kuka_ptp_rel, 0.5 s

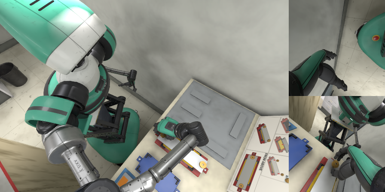R joints 111 45 -108 93 134 -91 -109, 427 -157 916, 0 1 -100, -88 47 0, 35, tips 15 21 124, 24 72 125, 7 72 125, -10 40 66, -22 39 59. L joints -34 9 5 121 -7 -98 24, 96 308 605, -80 -2 -60, -51 -51 69, 96, tips 15 12 123, 21 -106 124, 4 -106 125, -13 -107 122, -28 -104 102. Torso joints 212. Base. Camera 385 -340 1574, -10 50 -86, 99 13 -4

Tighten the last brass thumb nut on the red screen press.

R: PTP_REL {A1 -0.81, A2 -6.57, A3 1.06, A4 -2.29, A5 -5.75, A6 -10.58, A7 -17.59}
R: GRIP(35.7)
L: PTP_REL {A1 0.00, A2 -0.01, A3 -0.01, A4 0.11, A5 -0.03, A6 -0.10, A7 0.00}
